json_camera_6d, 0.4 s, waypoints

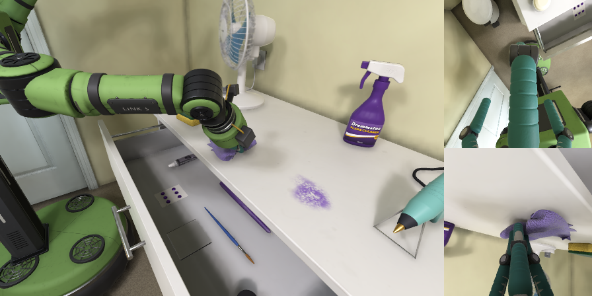R 47 -5 544, 34 35 87, -87 47 15, 4. L -348 -512 730, -2 85 52, 56 44 -70, 102. Camera 515, 3 -85 -52
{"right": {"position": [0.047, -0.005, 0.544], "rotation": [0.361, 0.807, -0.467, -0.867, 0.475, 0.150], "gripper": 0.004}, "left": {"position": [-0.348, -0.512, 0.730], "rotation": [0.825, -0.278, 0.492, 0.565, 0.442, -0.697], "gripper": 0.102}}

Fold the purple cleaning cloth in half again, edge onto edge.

{"right": {"position": [0.035, -0.074, 0.540], "rotation": [0.379, 0.739, -0.557, -0.846, 0.520, 0.115], "gripper": 0.000}, "left": {"position": [-0.348, -0.512, 0.730], "rotation": [0.825, -0.278, 0.492, 0.564, 0.442, -0.698], "gripper": 0.102}}
